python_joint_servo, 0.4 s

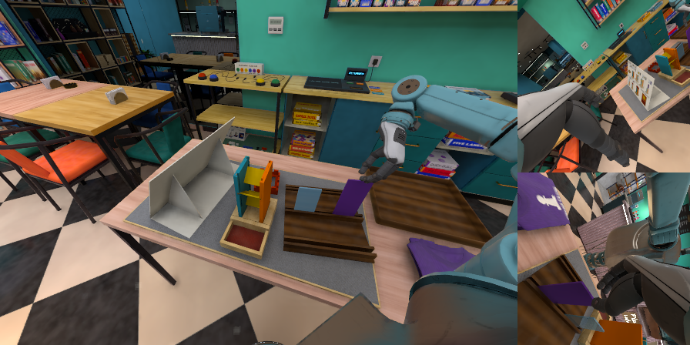R joints 95 90 -82 86 131 -113 -146, 339 -470 986, 22 35 -91, -81 59 3, 19, tips 15 30 124, 21 63 125, 4 64 125. L joints 135 36 -58 19 89 -112 -46, 540 412 1304, 4 -10 -99, -70 70 -10, 96, tips 15 12 123, 21 -106 124, 4 -106 125. Torso joints 254. Base. Head -28 42. Camera 164 -39 1315, 66 -35 -67, -47 -88 0
right.servo_j([1.658, 1.564, -1.433, 1.501, 2.291, -1.966, -2.540])
right.gripper.move(0.019)
right.move_thumb(0.015, 0.030, 0.124)
right.move_index(0.021, 0.063, 0.125)
right.move_middle(0.004, 0.064, 0.125)
left.servo_j([2.362, 0.630, -1.008, 0.328, 1.546, -1.947, -0.811])
left.gripper.move(0.096)
left.move_thumb(0.015, 0.012, 0.123)
left.move_index(0.021, -0.106, 0.124)
left.move_middle(0.004, -0.106, 0.125)
torso.move(0.254)
base.move(0.000, 0.000, 0.000)
head.move(-0.489, 0.734)

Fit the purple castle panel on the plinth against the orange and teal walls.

right.servo_j([1.629, 1.561, -1.451, 1.508, 2.267, -1.928, -2.575])
left.servo_j([2.362, 0.629, -1.008, 0.326, 1.546, -1.947, -0.812])
